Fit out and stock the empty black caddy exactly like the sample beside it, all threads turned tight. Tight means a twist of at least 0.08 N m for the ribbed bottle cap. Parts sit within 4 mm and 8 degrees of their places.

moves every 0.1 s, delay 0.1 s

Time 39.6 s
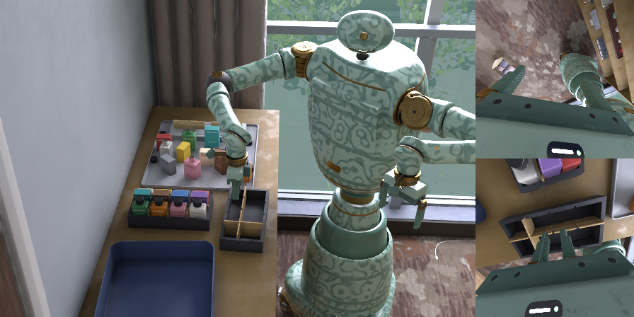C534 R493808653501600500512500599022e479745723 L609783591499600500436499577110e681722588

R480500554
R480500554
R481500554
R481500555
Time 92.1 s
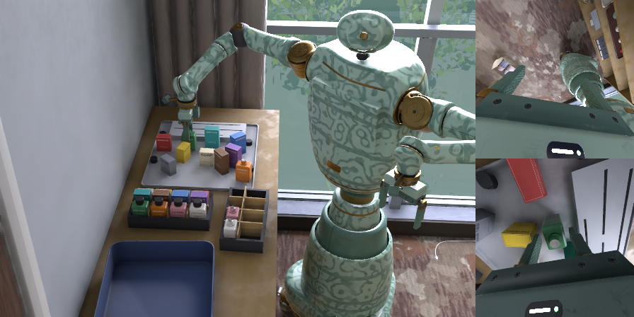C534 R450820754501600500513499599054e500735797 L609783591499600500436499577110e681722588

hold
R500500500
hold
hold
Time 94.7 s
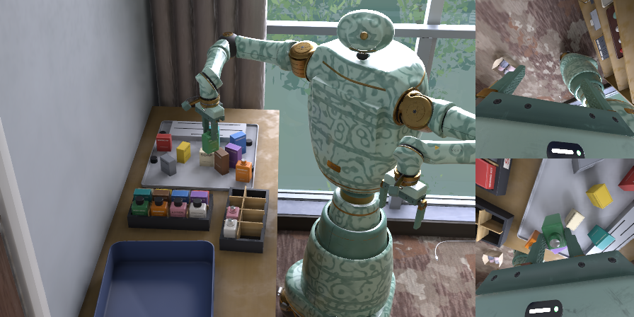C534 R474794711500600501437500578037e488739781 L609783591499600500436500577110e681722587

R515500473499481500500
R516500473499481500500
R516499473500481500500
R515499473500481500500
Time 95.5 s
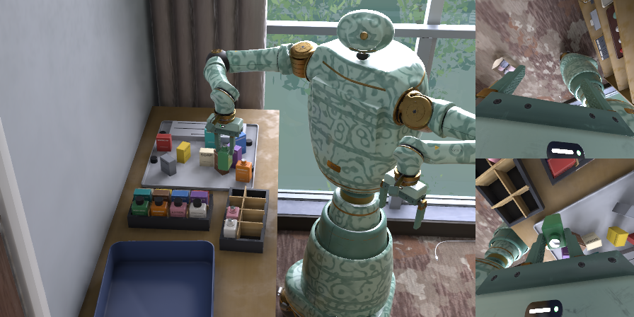C534 R488794685500600501403500526037e479745754 L609783591499600500436500577110e681722587

R521506464500489500500
R520513464499495500500
R514519476
R507522489
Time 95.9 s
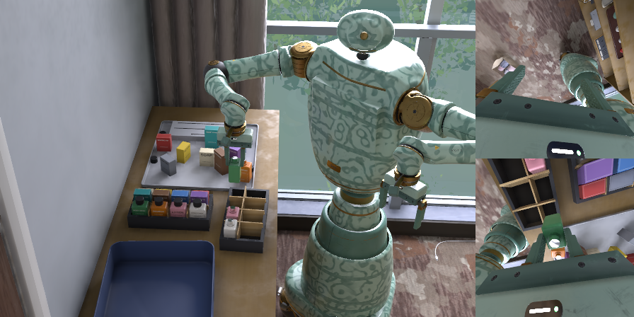C534 R496798669500600501401500512037e478750738 L609783590499600500436499577110e681722587

R502514498
hold
hold
hold
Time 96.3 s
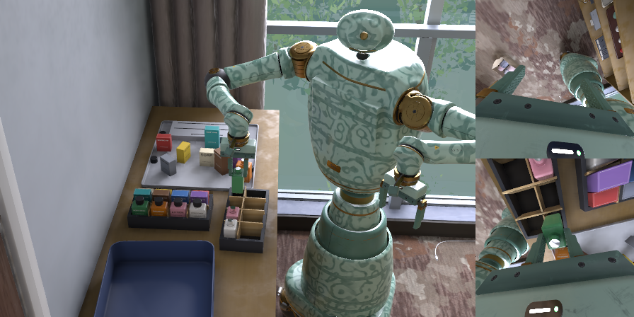C534 R497803668500600500401500512037e479752738 L609783591499600500436499577110e681722587

R499500500501500500500
R498502501
R499506501
R500512500
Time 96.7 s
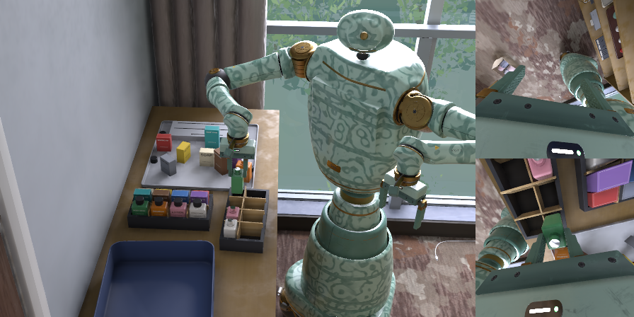C534 R496805668500600501401500512037e479753738 L609783591499600500436499577110e681722587

R501518499e504515500
R501522499e505518500
R500524500500500500500
R500524501
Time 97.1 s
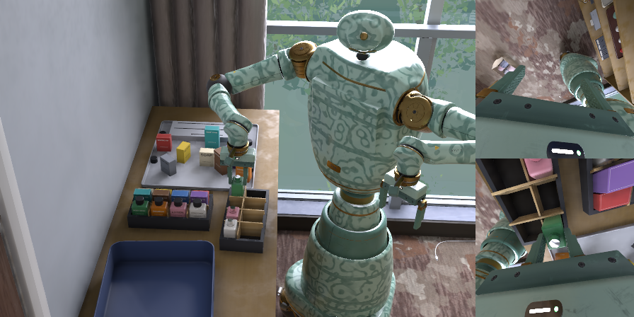C534 R496814668500600501401500512037e481760738 L609783591499600500436499577110e681722588

R500518501
R500509500
R500503500
hold
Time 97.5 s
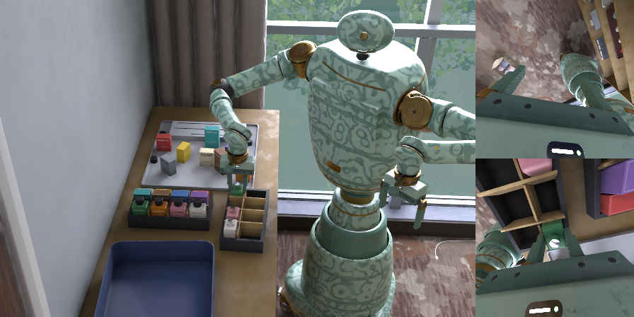C534 R496819668500600501401500512037e482763738 L609783591499600500436499577110e681722588

hold
R500500500
hold
hold
hold
R500499500
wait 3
R500500501500500500510
R500500501500500500506
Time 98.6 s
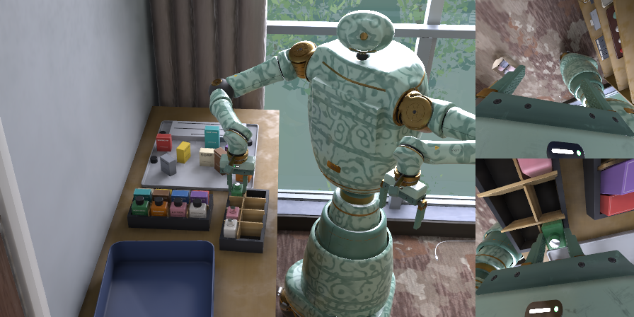C534 R496819668500600501401500512037e482763738 L609783591499600500436499577110e681722588

hold
hold
R501497500
R501488500
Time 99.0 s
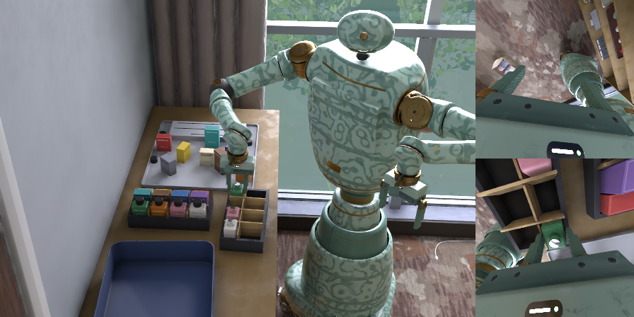C534 R496819668500600501401500512043e482763738 L609783591499600500436499577110e681722588

R499479503
R491473511
R483473521500501500500
R474484531500505500500
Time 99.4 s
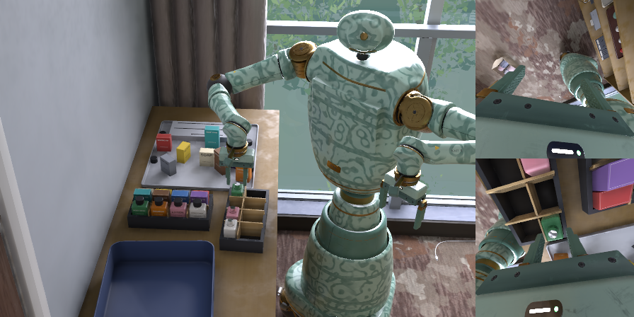C534 R494810671500600501401500513043e480755743 L609783590499600500436499577110e681722588

R469496537500510500504
R470501536500514500500
R473501532500517500500
R475501531501519500500
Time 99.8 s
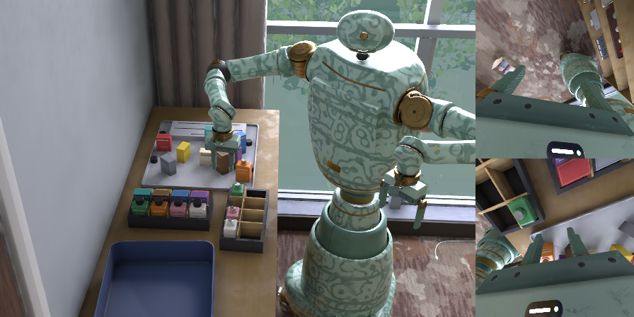C534 R483807685500600501403500526047e480752756 L609783591499600500436499577110e681722588

R476502530501519500500
R475501530500519500500
R474501530500519500500
R475501530500519500500
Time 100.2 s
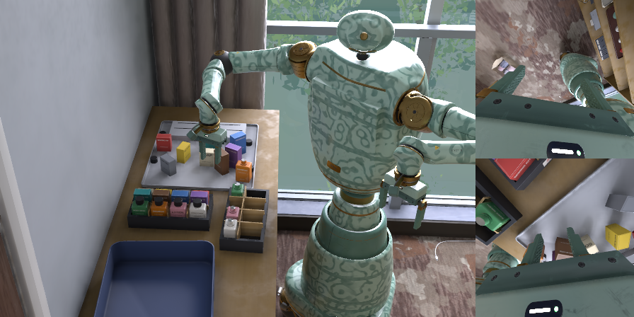C534 R470808700501600501417500555047e484748771 L609783591499600500436499577110e681722588

R475501530500519500500
R475501530500519500500
R476501530500519500500
R476501530500519501500
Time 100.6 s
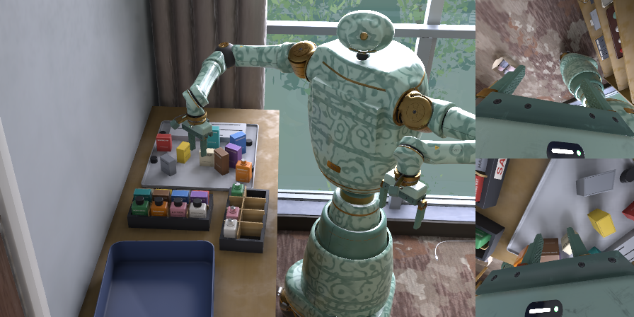C534 R459809713501600501436500577047e488745779 L609783591499600500436499577110e681722588

R475501530500519501500
R474501530500519500500
R475501530500519500500
R475501530500519500500
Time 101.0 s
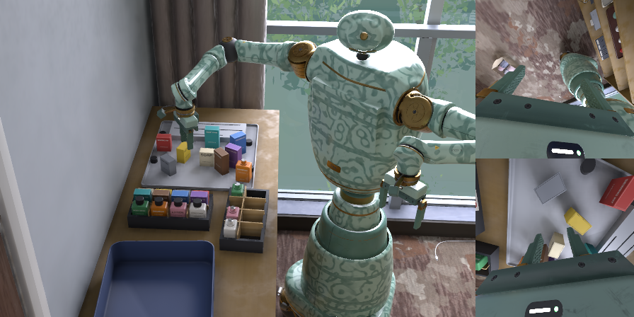C534 R448809726501600500462500592047e490743784 L609783591499600500436499577110e681722588

R476501530501519500500
R476501530501519500500
R475502530500518501500
R473502532500517501500
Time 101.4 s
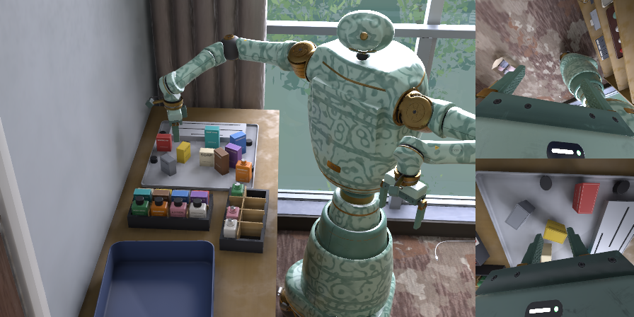C534 R437810740502600501490500600047e491742785 L609783591499600500436499577110e681722588

R473501533500514500500
R479503525500508500500
R486504516
R493503508
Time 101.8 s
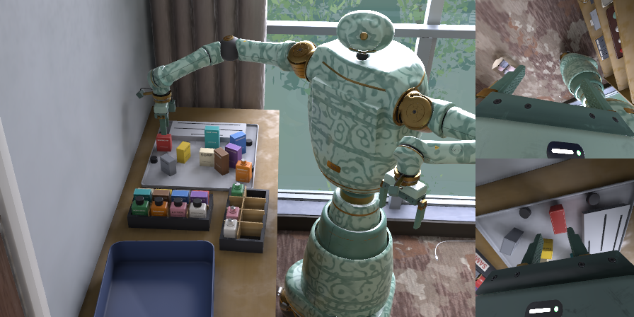C534 R427811752502600500507500600047e490743783 L609783591499600500436499577110e681722588

hold
hold
hold
R500506500500501500500
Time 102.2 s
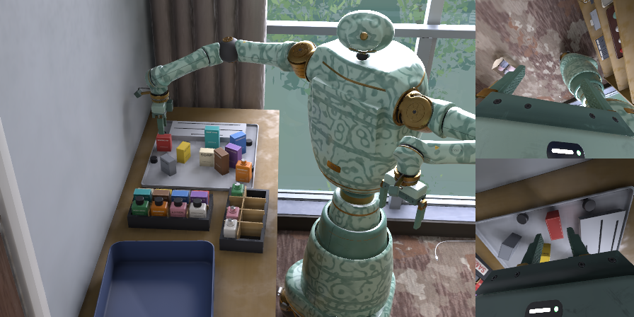C534 R426812753501600500507500600047e490743783 L609783591499600500436499577110e681722588

R500514500
R501518500500501501500
R501519501
R500517501
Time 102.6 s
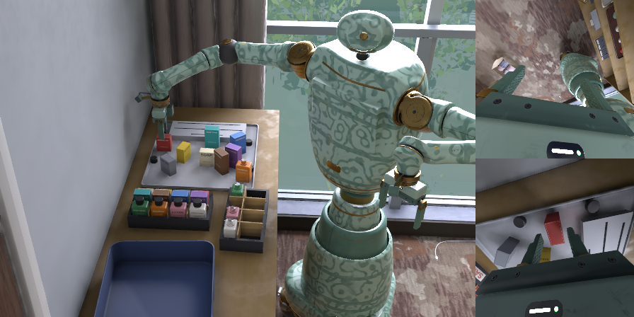C534 R426818753501600500509500600047e490745782 L609783591499600500436499577110e681722588

R500513500
R500508499
hold
hold
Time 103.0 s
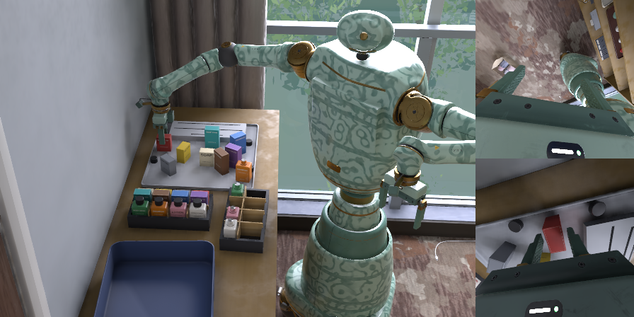C534 R426823753501600500509500600047e489747781 L609783591499600500436499577110e681722588

R500499500500500500480
hold
hold
hold
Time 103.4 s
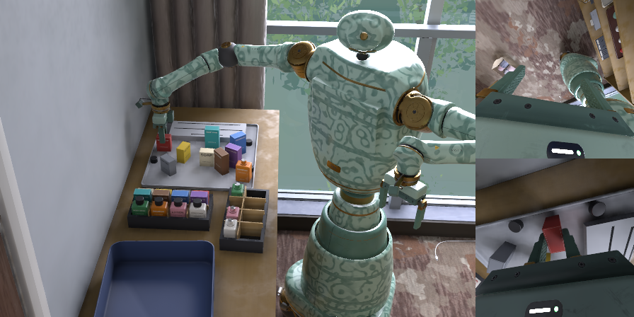C534 R426823753501600500509500600030e489747781 L609783591499600500436499577110e681722588

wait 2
R501497501
R501488501
R500476500
R500461500
R501451499
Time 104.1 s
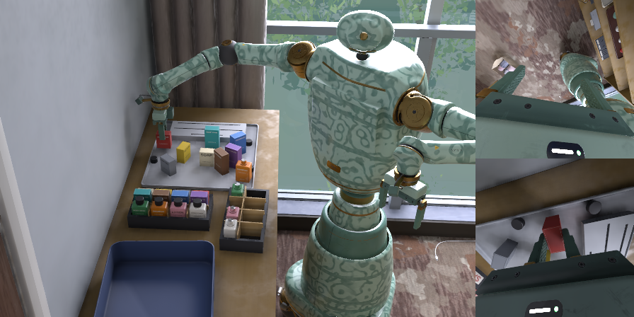C534 R426818753501600500509500600030e490745782 L609783591499600500436499577110e681722588

R505450495
R510456487
R518471473501498500500
R525488460501496500500
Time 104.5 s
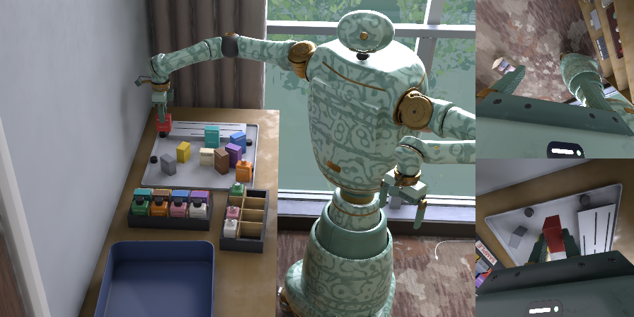C534 R429796749500600500508500600030e491739786 L609783591499600500436500577110e681722587

R529497454500491499500
R530500452499486499500
R531500452499483499500
R531500453500481499500
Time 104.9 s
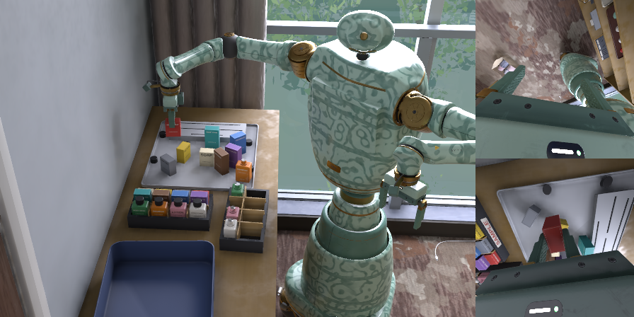C534 R441794729500600501492499600030e489741782 L609783591499600500436500577110e681722587

R531501453500480500500e489503480
R529500454500481500500e489504477
R530499454500481499500
R530500454499481499500
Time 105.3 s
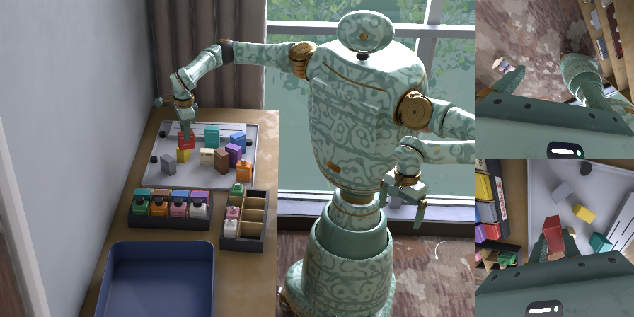C534 R454794708500600501463499593030e484743771 L609783591499600500436500577110e681722587

R529501454499481500500
R530500454500481500500
R531499453500481500500
R530499453500481500500
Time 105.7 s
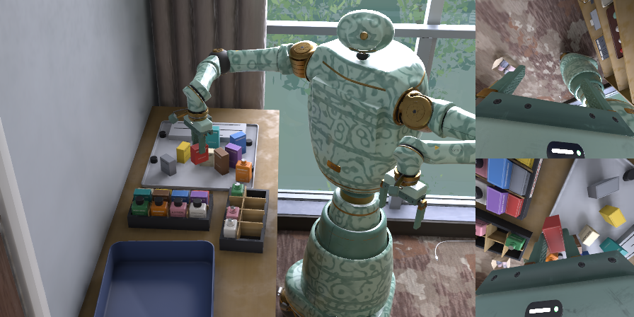C534 R465795690500600501441499581030e480746760 L609783591499600500436500577110e681722587

R529500454499481500500
R530500454499481499500
R529499455500481500500
R530500454500481500500e505507452
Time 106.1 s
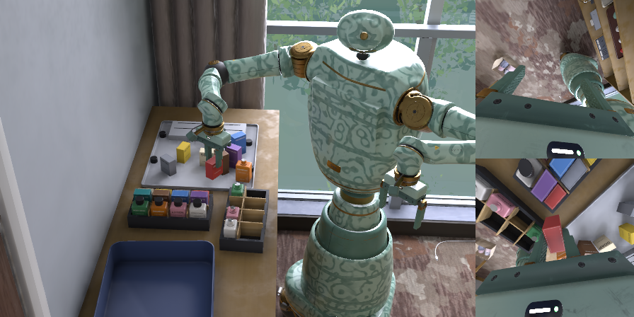C534 R478795669501600501420500560030e478748741 L609783591499600500436500577110e681722587

R530500454499481500500e509508452
R530499454499481500500e513506452
R530499454499481500500e517505451
R531500454500482500500
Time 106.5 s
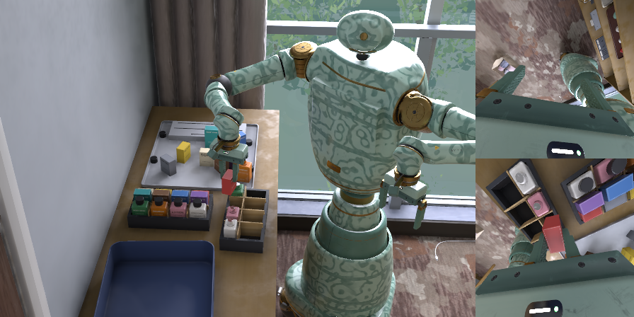C534 R492795646500600501405500531030e483751714 L609783591499600500436500577110e681722587

R531500453500486500500
R529501455499491500500
R525511462
R520521470
